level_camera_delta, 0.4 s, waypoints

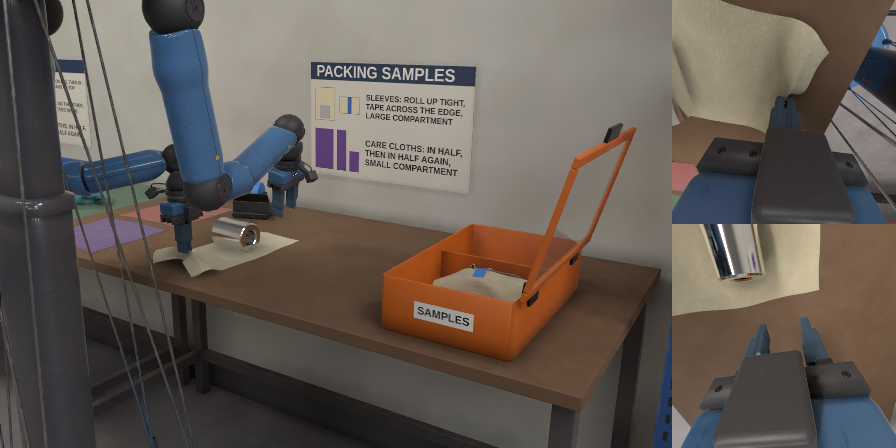R -133 432 1718, -9 95 30, 54 -21 81, 45. L -375 509 1611, 2 100 3, -58 3 -81, 2. Base. Camera 560, 0 27 96, 100 0 0

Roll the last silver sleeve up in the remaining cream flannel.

R500500500 L520426529516500489498
